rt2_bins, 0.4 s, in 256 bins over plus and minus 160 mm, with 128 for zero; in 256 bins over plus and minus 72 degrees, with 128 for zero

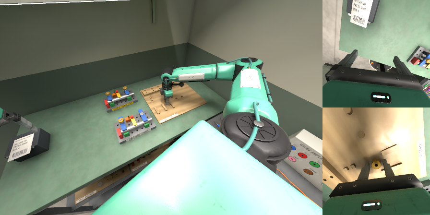R 516 -436 886, 0 0 -100, -89 45 0, 40. L 566 237 1093, 0 0 -100, 0 -100 0, 110. Base. Head -40 48. Camera 115 -51 1439, 51 -43 -75, -64 -77 0

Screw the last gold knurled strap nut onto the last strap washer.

0 128 128 128 128 128 128 255 128 128 128 128 128 128 0 128 128 128 128 128
